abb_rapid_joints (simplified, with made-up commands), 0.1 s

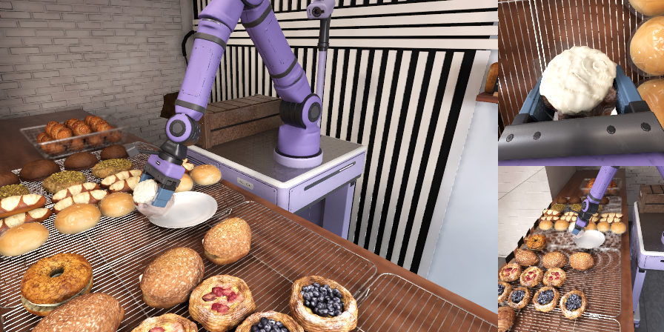R joints 91 32 4 120 58 -10 117, 233 -684 1020, -9 -54 -84, -99 -4 13, 69. Camera 922 -978 1400, -67 63 -39, 68 73 -1
MoveAbsJ [91.4,31.8,4.2,120.4,57.9,-9.7,117.1], v10, fine, tool0;
g_MoveTo 68.6;

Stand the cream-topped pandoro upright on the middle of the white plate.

MoveAbsJ [100.8,31.8,15.5,122.4,54.1,-15.9,118.7], v500, fine, tool0;
g_MoveTo 68.0;
